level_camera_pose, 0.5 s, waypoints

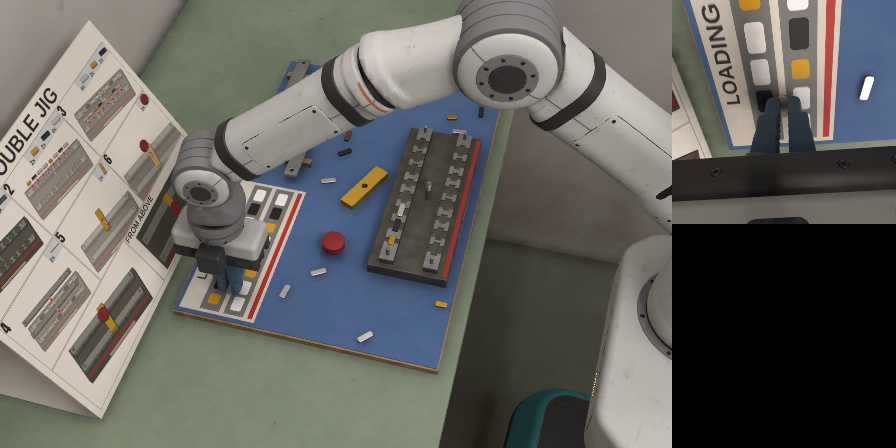R -172 964 690, 0 100 0, 96 0 -27, 7. Camera 991, -2 77 63, 100 3 0
R457741422500600500596500473007

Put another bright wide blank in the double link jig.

R457736423500600500596500473000
